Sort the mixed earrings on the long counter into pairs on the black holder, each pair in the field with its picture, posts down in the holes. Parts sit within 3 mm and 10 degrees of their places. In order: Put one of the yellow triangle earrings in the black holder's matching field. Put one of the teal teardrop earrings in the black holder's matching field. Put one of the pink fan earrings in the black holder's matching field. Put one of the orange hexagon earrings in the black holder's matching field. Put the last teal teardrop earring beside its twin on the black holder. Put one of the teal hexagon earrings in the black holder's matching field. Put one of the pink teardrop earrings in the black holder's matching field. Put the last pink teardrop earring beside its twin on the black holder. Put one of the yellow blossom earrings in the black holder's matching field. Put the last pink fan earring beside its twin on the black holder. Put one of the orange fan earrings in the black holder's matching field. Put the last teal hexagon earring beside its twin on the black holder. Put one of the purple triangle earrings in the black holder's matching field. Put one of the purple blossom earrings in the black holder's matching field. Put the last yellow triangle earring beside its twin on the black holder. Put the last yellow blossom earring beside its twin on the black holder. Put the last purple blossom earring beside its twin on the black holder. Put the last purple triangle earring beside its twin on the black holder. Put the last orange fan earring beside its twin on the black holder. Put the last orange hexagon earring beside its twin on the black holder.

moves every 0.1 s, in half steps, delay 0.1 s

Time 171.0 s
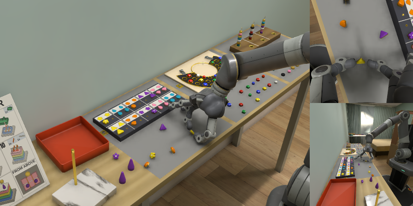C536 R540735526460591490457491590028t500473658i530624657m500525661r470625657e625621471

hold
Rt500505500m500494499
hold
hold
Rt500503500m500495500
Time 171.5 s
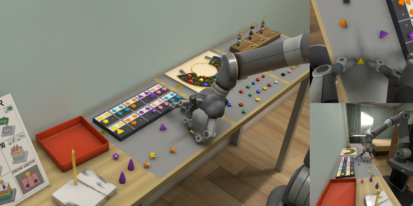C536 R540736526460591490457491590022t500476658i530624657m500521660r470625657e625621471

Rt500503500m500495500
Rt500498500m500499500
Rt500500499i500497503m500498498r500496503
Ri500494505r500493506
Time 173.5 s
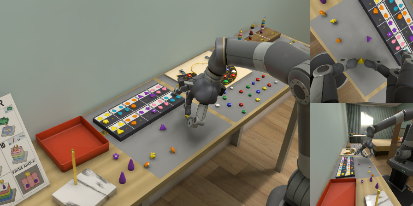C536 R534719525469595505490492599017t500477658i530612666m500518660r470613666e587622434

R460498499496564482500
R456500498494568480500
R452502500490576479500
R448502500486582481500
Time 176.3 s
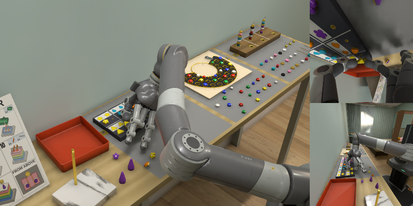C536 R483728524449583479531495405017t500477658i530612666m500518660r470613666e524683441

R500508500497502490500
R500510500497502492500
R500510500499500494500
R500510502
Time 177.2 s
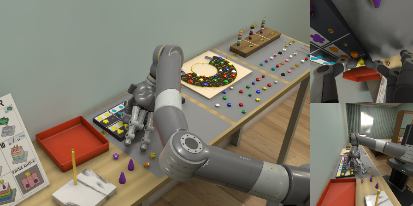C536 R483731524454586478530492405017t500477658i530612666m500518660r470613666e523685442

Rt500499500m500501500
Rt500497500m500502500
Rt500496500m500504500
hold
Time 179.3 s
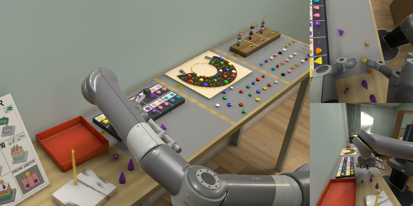C536 R504722497554580524557486419025t500475658i530624658m500523660r470624657e531686408

R507526493
R502516498
hold
hold
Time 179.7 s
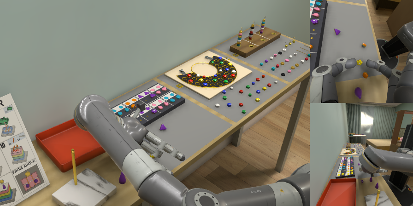C536 R506727494561572532559485421025t500475658i530625656m500523660r470624657e531694403

R500500498
hold
R500502500
R502510502
R502520502500502500500
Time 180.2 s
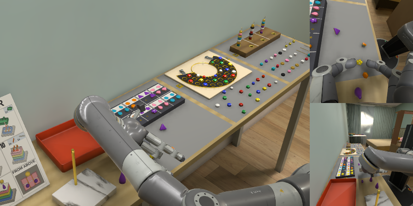C536 R506728494561572532559484421025t500475658i530625657m500523660r470624657e531694403

R502524500
R502522502
R500516500
R500510500
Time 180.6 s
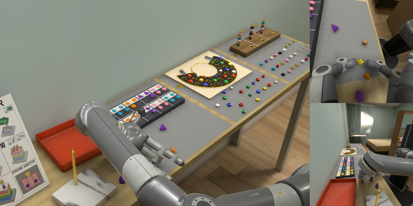C536 R506733494562572531558484420025t500475658i530625657m500523660r470624657e531697402

R500506500
hold
hold
R500500500
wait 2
Rt500505500m500495500
hold
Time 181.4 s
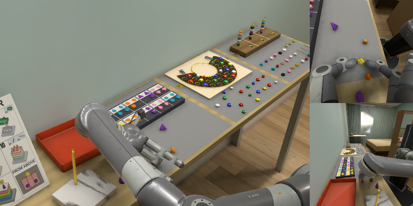C536 R506734494562572531559484420025t500475658i530625657m500523660r470624657e530698402

Rt500505500
Rt500504500m500495500
Rt500503500m500495500
Rt500503499m500495500
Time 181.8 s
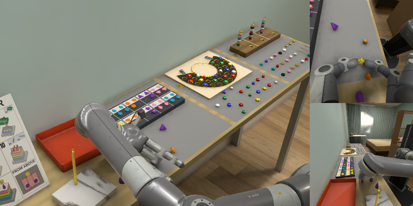C536 R506734494562572531559484420014t500480658i530625657m500517660r470624657e530698402

Rt500499499m500499499
Rt500500498i500496504m500498498r500496503
Rt500502499i500494505m500497498r500493506
Ri500494505r500493506
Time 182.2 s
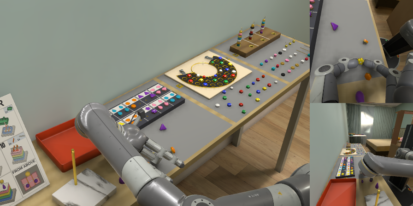C536 R506734494562572531559484420012t500480658i530624657m500515660r470624658e530698402

Rr500494505
Ri500495504r500495504
R500494500i500495504
R500484500
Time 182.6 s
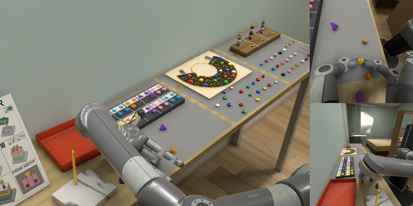C536 R506734494562572531559484420012t500480658i530618662m500516660r470616664e530698402

R498464502
R495440508498498502500
R484438523493492511500
R468456543486484521500
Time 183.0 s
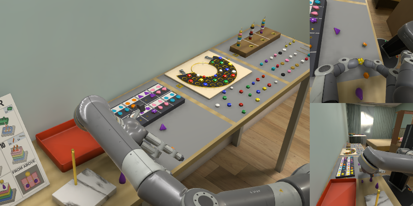C536 R505726495561573531559484421012t500480658i530614666m500516660r470614666e531692404

R453476562478478528500
R444488575473472534500
R439496584467470537500e491452587
R437500586465468535500
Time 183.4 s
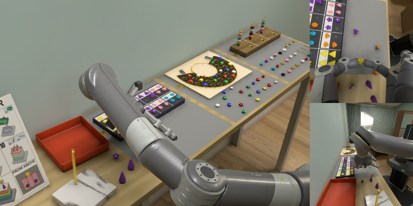C536 R495719508540588526574486434012t500480658i530614666m500516660r470614666e530680416

R439502582465468531500
R446500571466472527500
R449500567470474523500
R455508562472476520500e507504626
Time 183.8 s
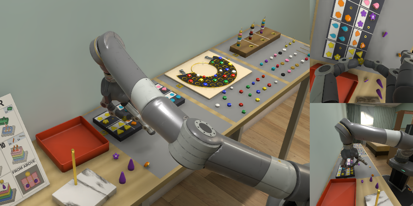C536 R481719524516598507589488456012t500480658i530614666m500516660r470614666e529671443

R459516556473478516500e509520626
R466524545477482514500e511524609
R480530530485490509500
R491530513492496505500
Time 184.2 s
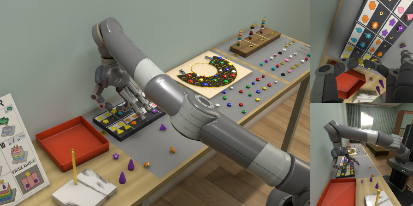C536 R472722536506599489596491473012t500480658i530614666m500516660r470614666e531674471

R494522503
hold
R500502500500500502500
hold
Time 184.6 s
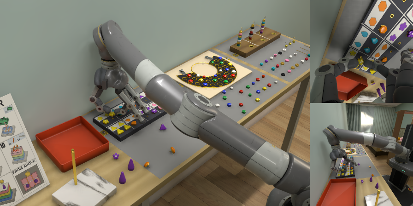C536 R471727538504599486597492475012t500480658i530614666m500516660r470614666e531676474

hold
hold
R502504500506492499500
R502510498510484501500
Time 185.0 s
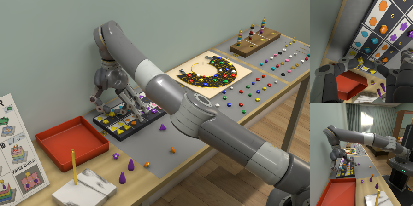C536 R471727538504599486597493476012t500480658i530614666m500516660r470614666e531676474

R499510494508486501500
R502510498506492501500
R502510502504496500500
R500506500
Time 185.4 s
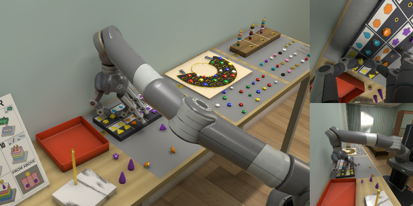C536 R471729538504600492599495485012t500480658i530614666m500516660r470614666e530675467

R500504502
hold
hold
Rt500501499m500498499
Rt500499500m500499500
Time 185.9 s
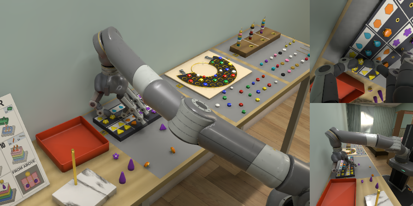C536 R471730538504600493599495485012t500480658i530614666m500516660r470614666e529675467

Rt500498500m500502500
Rt500497500m500503500
Rt500496500i500502498m500506500r500502498
Ri500506495r500506495
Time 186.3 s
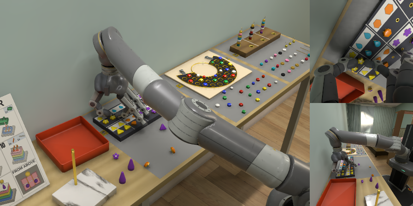C536 R471730538504600493599495485016t500478658i530614666m500517660r470614666e529675467

Ri500508493r500508493
Ri500508494r500508494
Ri500506495m500501500r500506496
hold
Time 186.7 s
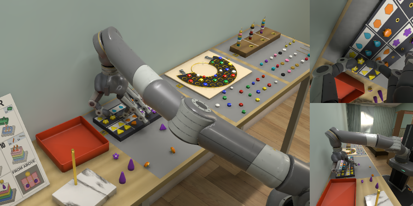C536 R471730538504600493599495485022t500476658i530623659m500521660r470623659e529675467

R500496500
R500488500i500503497r500501499
R501472494502498500500
R503454486506496499500
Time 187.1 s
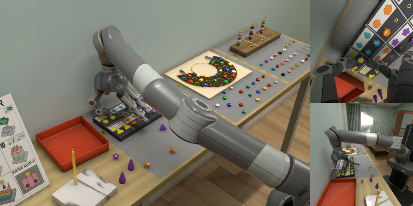C536 R471728538504600493599495485023t500476658i530621660m500522660r470623658e530675467

R503454468514492497500
R505468443523484492500e508456403
R508484425529480489500e519444376
R509492421531478491500e531446367
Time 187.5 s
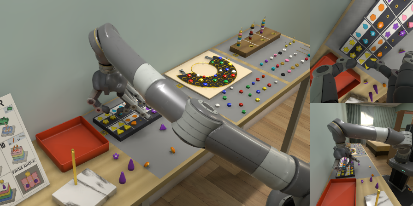C536 R472720529507600506600493493023t500476658i530622659m500522660r470623658e531668455

R509498421533478491500e541452372
R509502419536478493500e552454379
R511502419536476495500e563456386
R511504419536476495500e567462396
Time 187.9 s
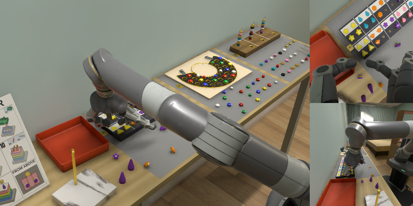C536 R474719512508594533599488508023t500476658i530622659m500522660r470623658e540656427

R511512417536476497500e574466405
R511522415536474499500e577472415
R508530435528480498500e553490435
R505534463516488499500
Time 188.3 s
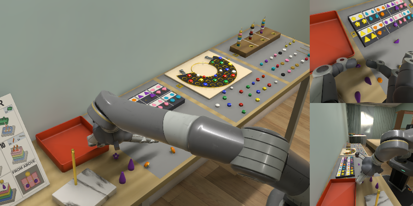C536 R477722495501583556596483523023t500476658i530622659m500522660r470623658e557648406

R501530488506496499500
R501516494
R500506498
hold
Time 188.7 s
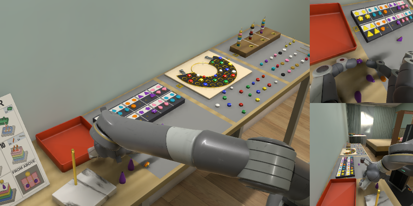C536 R477727492499580560595482525023t500476658i530622659m500522660r470623658e560649400

hold
R500510502500498500500
R502520504
R502524504
R502524502
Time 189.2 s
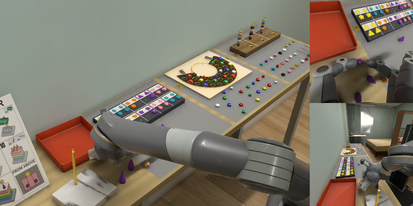C536 R477730492499580560595482526023t500476658i530622659m500522660r470623658e559650400

R500518500
R500510500
R500504502
R500502500
